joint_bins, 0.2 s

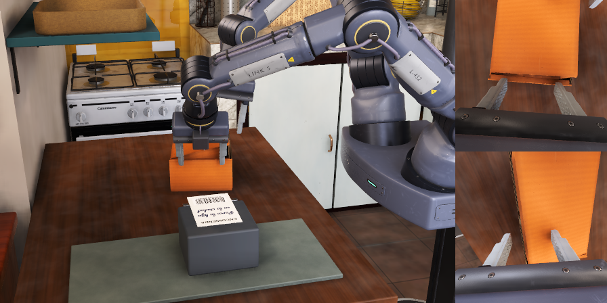R joints -38 37 -23 93 -12 52 -53, 500 -80 104, 14 -2 -99, 97 -19 14, 63. L joints -4 51 8 66 2 66 -92, 579 57 83, -8 -45 -89, -98 18 0, 76. Torso joints 488. Base. Camera 763 1157 540, -20 -91 -37, -98 22 -1

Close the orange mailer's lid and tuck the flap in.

129 130 128 131 128 122 129 147 128 128 128 128 128 128 128 177 128 128 128 128
